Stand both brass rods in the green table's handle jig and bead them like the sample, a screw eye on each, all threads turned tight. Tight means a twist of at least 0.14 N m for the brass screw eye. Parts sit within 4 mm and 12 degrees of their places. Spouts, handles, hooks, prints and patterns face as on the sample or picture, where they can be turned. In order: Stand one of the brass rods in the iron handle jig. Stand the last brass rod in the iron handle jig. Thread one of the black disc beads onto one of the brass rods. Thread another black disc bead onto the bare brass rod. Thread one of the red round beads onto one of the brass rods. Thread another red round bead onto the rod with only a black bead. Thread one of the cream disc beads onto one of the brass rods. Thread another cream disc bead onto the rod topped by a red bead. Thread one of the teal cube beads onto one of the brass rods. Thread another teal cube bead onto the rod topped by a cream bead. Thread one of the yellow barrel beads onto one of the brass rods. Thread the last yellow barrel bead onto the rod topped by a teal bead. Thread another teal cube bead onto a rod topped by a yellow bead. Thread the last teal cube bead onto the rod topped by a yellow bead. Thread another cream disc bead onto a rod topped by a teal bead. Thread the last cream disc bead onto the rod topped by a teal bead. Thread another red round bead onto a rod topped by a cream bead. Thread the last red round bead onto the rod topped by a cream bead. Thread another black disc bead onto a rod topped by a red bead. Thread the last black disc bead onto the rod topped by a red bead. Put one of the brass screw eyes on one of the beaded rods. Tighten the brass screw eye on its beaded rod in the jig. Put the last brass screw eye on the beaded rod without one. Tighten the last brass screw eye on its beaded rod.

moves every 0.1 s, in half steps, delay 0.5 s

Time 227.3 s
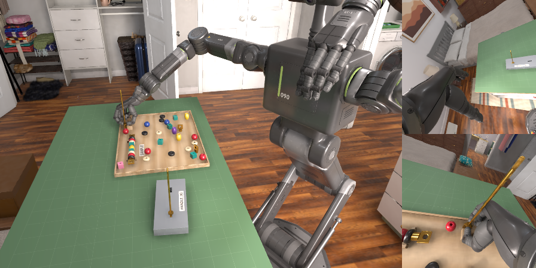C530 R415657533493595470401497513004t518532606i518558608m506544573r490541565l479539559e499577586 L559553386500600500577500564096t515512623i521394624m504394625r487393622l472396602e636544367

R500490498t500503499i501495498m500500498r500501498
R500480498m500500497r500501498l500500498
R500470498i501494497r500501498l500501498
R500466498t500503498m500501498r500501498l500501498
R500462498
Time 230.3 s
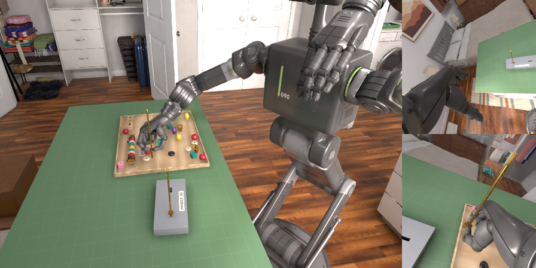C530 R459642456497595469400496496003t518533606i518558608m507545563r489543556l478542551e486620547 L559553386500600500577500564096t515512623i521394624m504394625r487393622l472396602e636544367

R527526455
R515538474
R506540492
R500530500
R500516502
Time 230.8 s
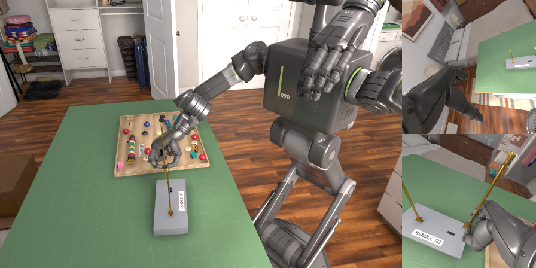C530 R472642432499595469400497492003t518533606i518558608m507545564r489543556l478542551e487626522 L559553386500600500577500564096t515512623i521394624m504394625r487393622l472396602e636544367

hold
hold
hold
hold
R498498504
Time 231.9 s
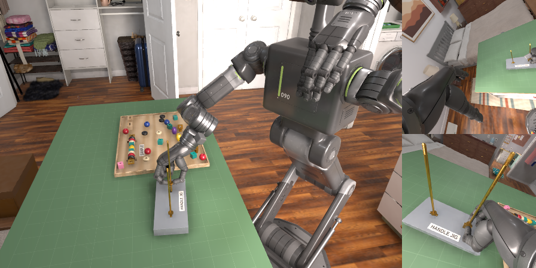C530 R476651425500595469400497491003t518533606i518558608m507545564r489543556l478542551e490630518 L559553386500600500577500564096t515512623i521394624m504394625r487393622l472396602e636544367

R498502502500508502500
R500504502500508500500
R500506502500504500500
R500506502
R498506502
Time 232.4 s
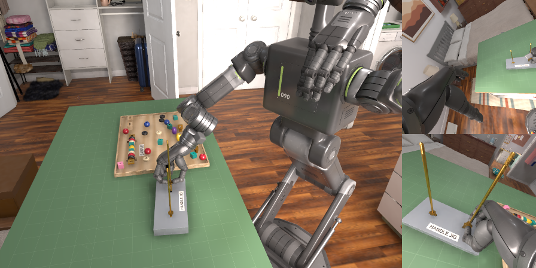C530 R476651426500595469400497491003t518533606i518558608m507545564r489543556l478542551e490630518 L559553386500600500577500564096t515512623i521394624m504394625r487393622l472396602e636544367

R498504502
R498504502
R500502502
hold
hold
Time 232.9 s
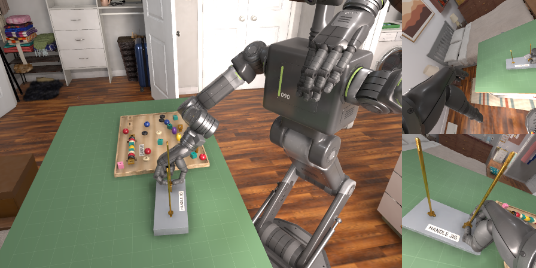C530 R476652426498595469400497495003t518533606i518558608m507545564r489543556l478542551e491631517 L559553386500600500577500564096t515512623i521394624m504394625r487393622l472396602e636544367

R500504502
R500510502
R500512502
R500510502
R498506502
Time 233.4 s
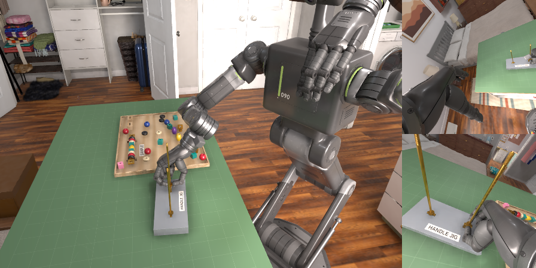C530 R476653426498595469400497495003t518533606i518558608m507545564r489543556l478542551e491631517 L559553386500600500577500564096t515512623i521394624m504394625r487393622l472396602e636544367

hold
hold
R500498502
hold
Rt500501499i501497499
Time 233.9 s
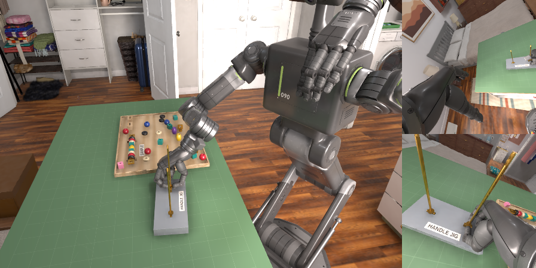C530 R476655426498595469400497495003t518533606i518558608m507545564r489543556l478542551e492632518 L559553386500600500577500564096t515512623i521394624m504394625r487393622l472396602e636544367

R500502502t501500500i500499500
Rt500499500i500501500
R500504502t500498500i500501499
Rt500497500i500502499
R500502504t500497501i500503500
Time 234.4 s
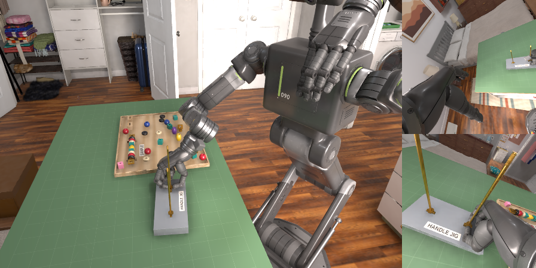C530 R476655426498595469400497495003t518533606i518558608m507545564r489543556l478542551e492632518 L559553386500600500577500564096t515512623i521394624m504394625r487393622l472396602e636544367

R499492516500498500500t499492500i499509500m500499504r500498503l501498502
R499478536500496500500t498490500i498512499m500500506r501497504l501497503e485488534
R496472556500488500500t499493500m500500506r500498507l501499505
R492478570500476498500t499498500i499504500m500500505l500500504
R490488578500468498500t500500499m500499504r500499503l501499503
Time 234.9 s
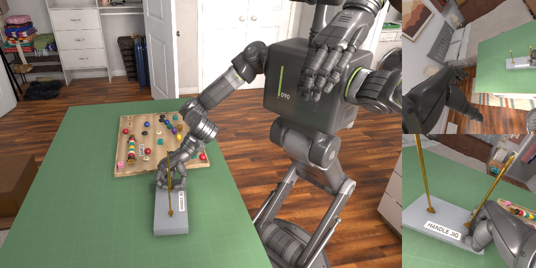C530 R476656426498595469400497495007t518531607i518560608m507545564r489543556l478542551e492632518 L559553386500600500577500564096t515512623i521394624m504394625r487393622l472396602e636544367

R489492582500464498500m500499503r500500502l501499502
R491492582500462498500r500500502l500500502
R491490582500460498500l500500501
R489490580500460498500r500500502l500500501
R489490580502462498500m500500501r500500501
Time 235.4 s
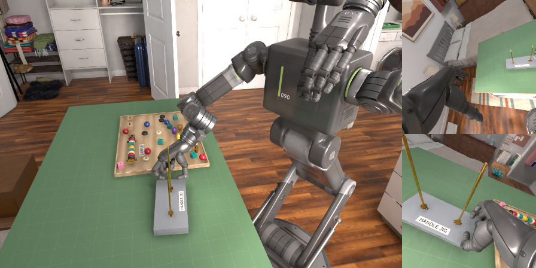C530 R476653435501595469401497487023t517521607i517573607m507544571r490540563l478539556e489629529 L559553386500600500577500564096t515512623i521394624m504394625r487393622l472396602e636544367

R489492580502462498500
R492492578500462498500
R492494578500462498500
R492496576500464498500
R490508568500472498500
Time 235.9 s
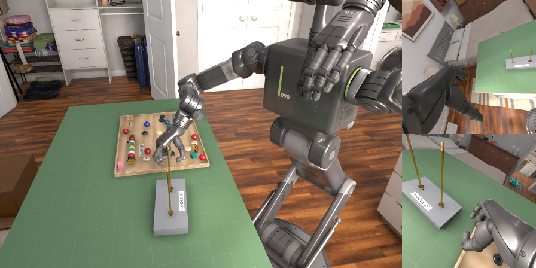C530 R474651454511595472410498457022t517521606i516573608m507543574r490540565l478538559e488617557 L559553386500600500577500564096t515512623i521394624m504394625r487393622l472396602e636544367

R492524554500482498500
R495530536
R497520516500496500500
hold
hold
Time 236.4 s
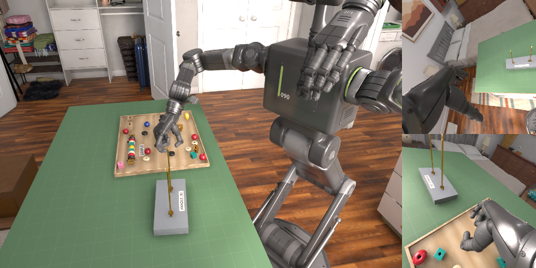C530 R473649473520595478427499431022t517521606i516573608m506543575r490540566l478538559e493595579 L559553386500600500577500564096t515512623i521394624m504394625r487393622l472396602e636544367

hold
R500498500
hold
R500504500
R500516498
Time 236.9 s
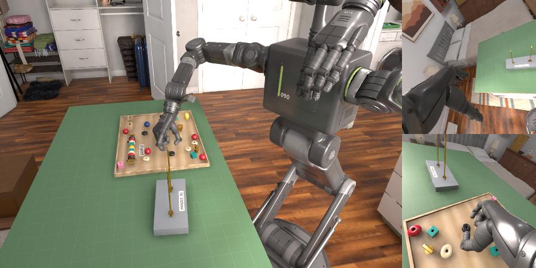C530 R472654481523595479434499425022t517521606i516573608m506543575r490540566l478538559e496588583 L559553386500600500577500564096t515512623i521394624m504394625r487393622l472396602e636544367

R498526496
R498530498
R498526500
R500520500
R500512498
R500506498
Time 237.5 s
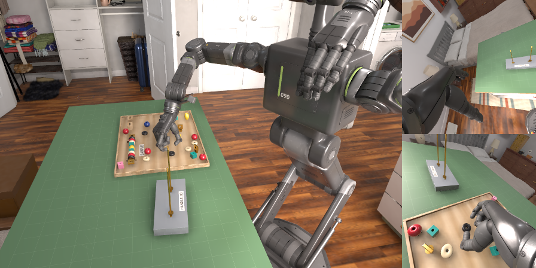C530 R472655481523595479434499425022t517521606i516573608m506543575r490540566l478538559e496588583 L559553386500600500577500564096t515512623i521394624m504394625r487393622l472396602e636544367

hold
hold
hold
hold
R500500498
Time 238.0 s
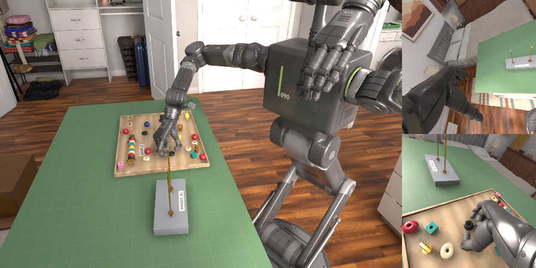C530 R472660481523595479434499425022t517521606i516573608m506543575r490540566l478538559e496591582 L559553386500600500577500564096t515512623i521394624m504394625r487393622l472396602e636544367

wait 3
Rt501505500i501495500
hold
Rt500504500i501495500
Ri501495500
Rt500501500i500495500
Rt500502500i500495500
Ri500499500
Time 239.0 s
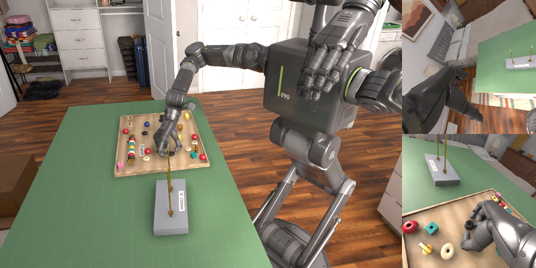C530 R472661481523595479434499425020t517522606i517571608m506543575r490540566l478538559e496592582 L559553386500600500577500564096t515512623i521394624m504394625r487393622l472396602e636544367

Rt500501499i501498498m500500499r500500499
Rt500502499i501497498m500500497r500500497l501501498
Rt500503499i501495498
R500490498t500502499i500496499m500500497r500500497l501500497
R500474498m500500497r500500497l500500498
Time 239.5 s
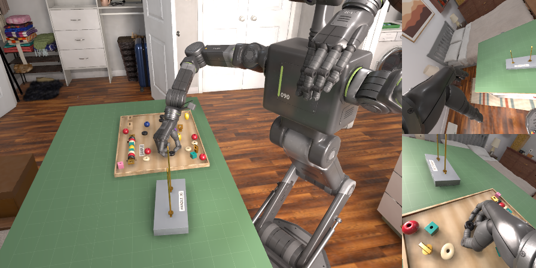C530 R472661481523595479434499425012t517526606i518564608m507543575r490540566l478538559e496592582 L559553386500600500577500564096t515512623i521394624m504394625r487393622l472396602e636544367

R498454490500502500500m500500497r500501498l500501498
R497436474500508500500
R496426452500514500500
R492424430500520498500e471548455
R491424418500524498500e460560429
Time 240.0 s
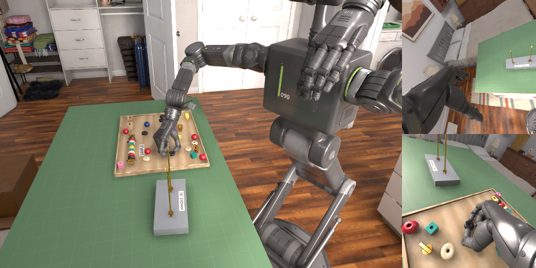C530 R472660481523595479434500425011t518527607i518564608m507543571r490540563l479539557e496592582 L559553386500600500577500564096t515512623i521394624m504394625r487393622l472396602e636544367

R491424412500526500500
R491424412500526500500
R491424414500526500500
R491424414502526500500
R493424414502526502500
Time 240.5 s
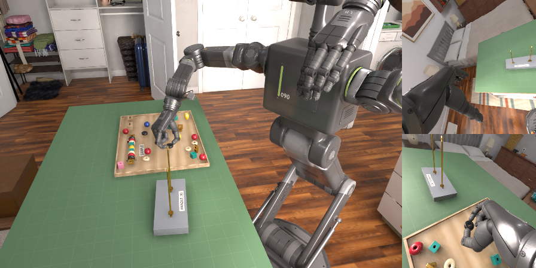C530 R471646473521595477428500431011t518527606i517564608m507543568r490541561l479540555e493594578 L559553386500600500577500564096t515512623i521394624m504394625r487393622l472396602e636544367

R493426414500528502500
R493426414500528500500
R495426414500526500500
R499430412500526500500
R513448410500528502500
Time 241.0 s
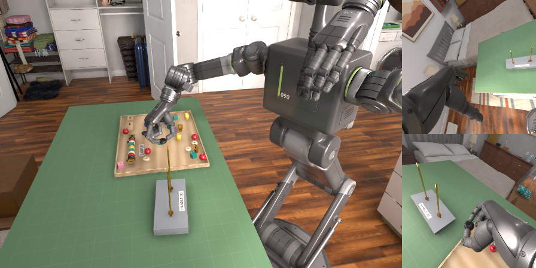C530 R468628452517595473415500448011t518527606i517564608m507543568r490541561l479540555e482607553 L559553386500600500577500564096t515512623i521394624m504394625r487393622l472396602e636544367

R537480409500530500500e514478378
R553508414500528500500e524488389
R557524422500524502500t499501499
R546526433500516502500
R530520443498510500500
